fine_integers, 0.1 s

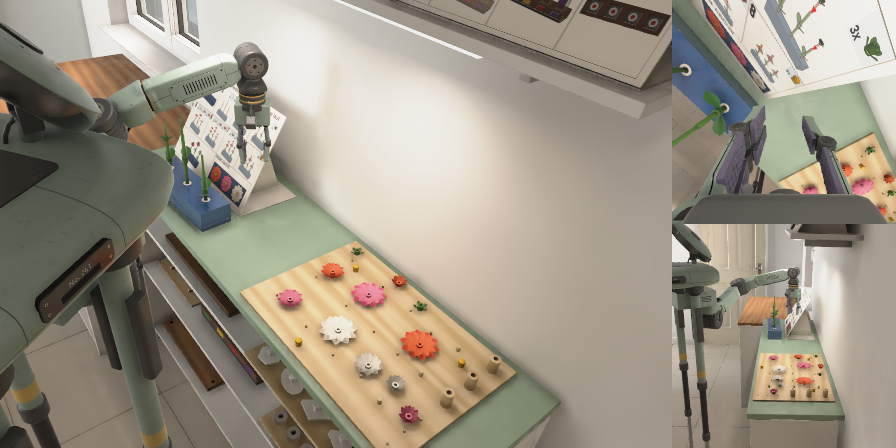R 758 -56 193, 3 -1 -100, 34 -94 2, 45. Base. Camera -362 -563 878, 78 19 -59, 29 -95 7
75757,-5575,19273,30826,5463,430,4473,0,0,0

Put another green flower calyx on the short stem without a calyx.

74292,-10456,17373,30888,4646,333,4474,13,2,0
